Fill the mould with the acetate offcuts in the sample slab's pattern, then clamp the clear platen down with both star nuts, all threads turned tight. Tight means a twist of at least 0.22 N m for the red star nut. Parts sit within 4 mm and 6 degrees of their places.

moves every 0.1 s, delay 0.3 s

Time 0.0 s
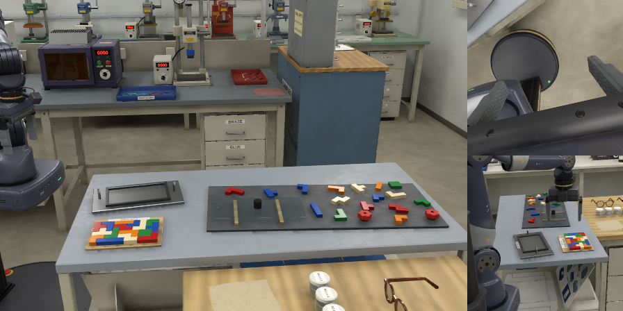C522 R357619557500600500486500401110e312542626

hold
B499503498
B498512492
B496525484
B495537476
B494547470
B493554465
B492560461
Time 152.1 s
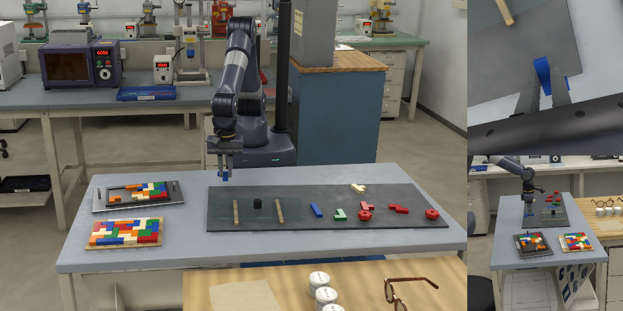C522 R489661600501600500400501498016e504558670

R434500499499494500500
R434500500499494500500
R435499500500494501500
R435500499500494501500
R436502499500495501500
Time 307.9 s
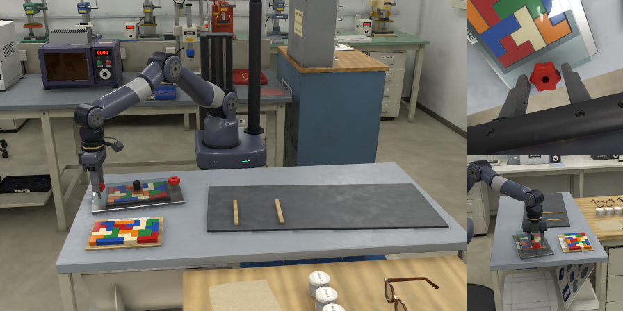C522 R397665586500600500521500402045e442584654

hold
R501500501500509500500
R501500501500524500500
R501500501500539500500
R501500501500551500500
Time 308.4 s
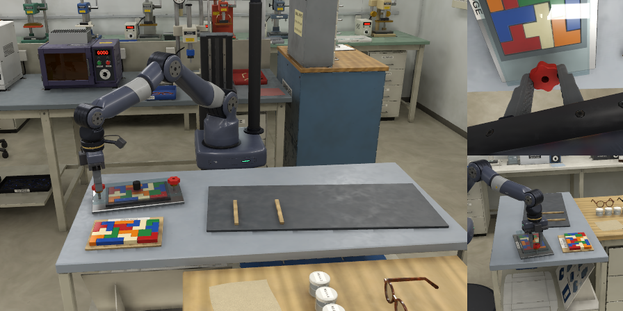C522 R397665587500600500535500406034e442584654

R501500501500557500500
R501500501500559500500
R501500501500558499500
R501500501500559499500
R501500501501559499500
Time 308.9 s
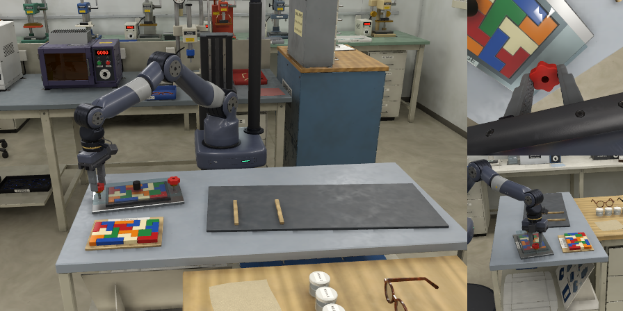C522 R397665586500600499452499412034e442584654

R501500501501559499500
R501500501500558499500
R501500501500558499500
R501500501500560499500
R501500501500559499500
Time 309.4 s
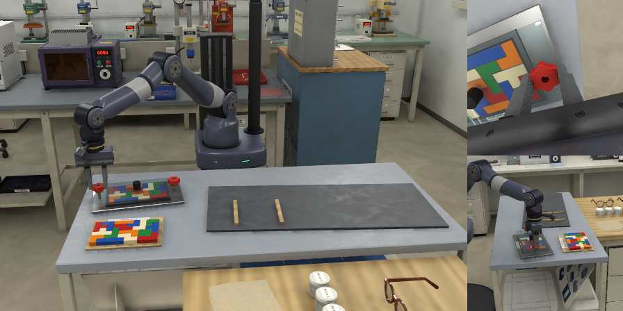C522 R396665586500600499400500503034e442584654

R501500501500558499500
R501500501500559499500
R501500501500559499500
R501500501500559499500
R501500501500559499500
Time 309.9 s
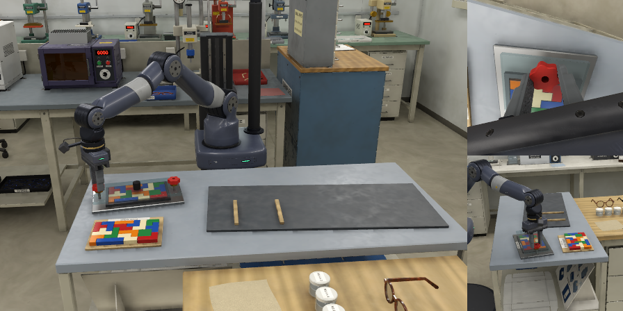C522 R396665586499600499458500591034e442584654

R501500501500558499500
R501500501500559499500
R501500501500559499500
R501500501500559499500
R501500501500559500500
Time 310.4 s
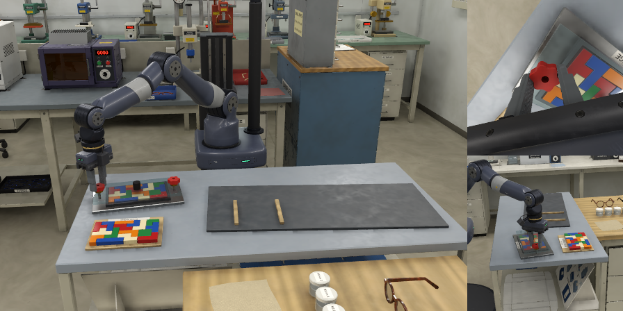C522 R396665587500600500562500578034e442584654

R501500501500553500500
R501500501500543499500
R501500501500528499500
R501500501500511500500
hold
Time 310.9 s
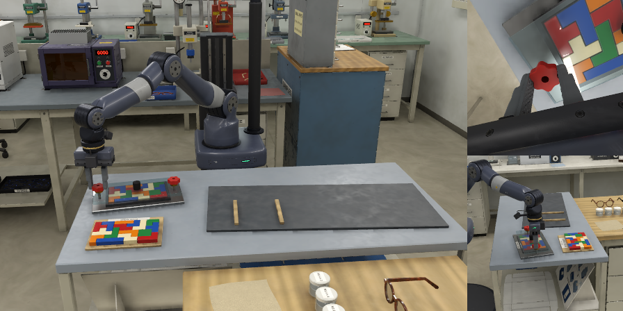C522 R397665587500600500599500485034e442584654

hold
R501500501500500500511
hold
hold
R500499500
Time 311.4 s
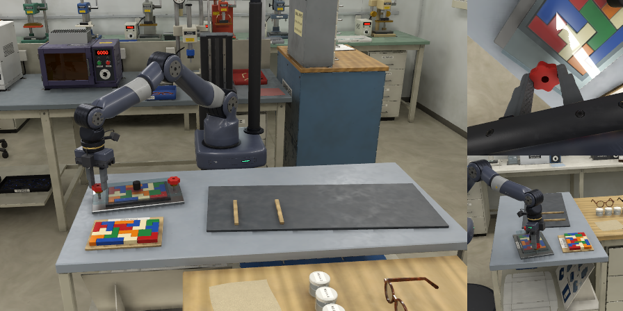C522 R397665587500600500595500468034e442584654

R500499500500497500500
R500499501500484500500
R500499501500470500500
R500498501499456500500
R501499501499447499500
